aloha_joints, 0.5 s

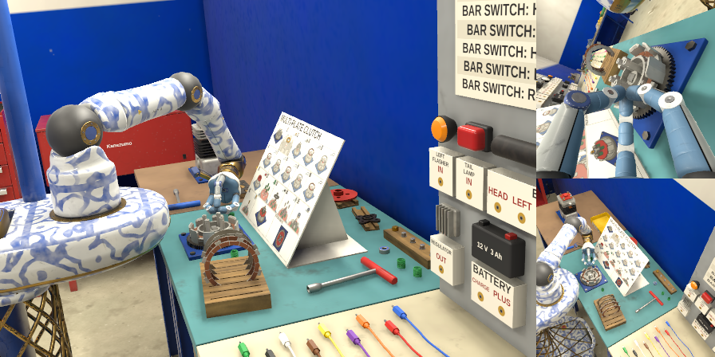R joints -38 79 8 67 -30 112 -11, 364 150 868, -40 -90 -20, 6 19 -98, 2, tips 0 -9 145, 7 5 145, -7 5 145. Torso joints 575. Base. Camera 115 -1289 1355, 25 93 -28, 95 -28 -9
[-0.664, 1.384, 0.146, 1.162, -0.522, 1.963, -0.186, 0.01, 0.000, -0.009, 0.145, 0.007, 0.005, 0.145, -0.007, 0.005, 0.145, 0.575, 0.000, 0.000, 0.000]

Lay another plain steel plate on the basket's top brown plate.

[-0.662, 1.355, 0.147, 1.191, -0.523, 1.950, -0.184, 0.06, 0.000, -0.013, 0.146, 0.010, 0.006, 0.147, -0.010, 0.006, 0.146, 0.575, 0.000, 0.000, 0.000]
